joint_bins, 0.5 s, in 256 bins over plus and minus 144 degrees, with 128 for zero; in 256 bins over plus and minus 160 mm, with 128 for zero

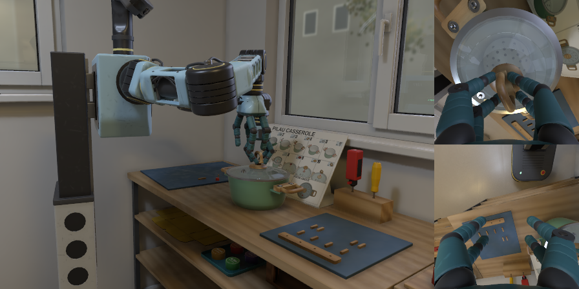R joints 72 78 -59 131 -84 103 143, 354 -280 289, 0 0 -100, 0 100 0, 65, tips 19 -41 131, 19 40 131, -19 40 131, -19 -40 131. L joints 75 8 -78 63 -107 92 31, 543 18 171, 0 0 -100, 93 -38 0, 15, tips 19 8 130, 19 -24 130, -19 -9 129, -19 23 130. Torso joints 745. Base. Camera -91 -1147 446, 37 92 -16, 93 -37 1

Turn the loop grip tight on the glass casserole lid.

128 128 128 128 128 128 128 148 128 128 128 128 128 128 128 128 128 128 128 128 128 128 128 128 128 128 135 0 128 128 128 128 127 129 128 128 128 128 129 130 128 128 128 128
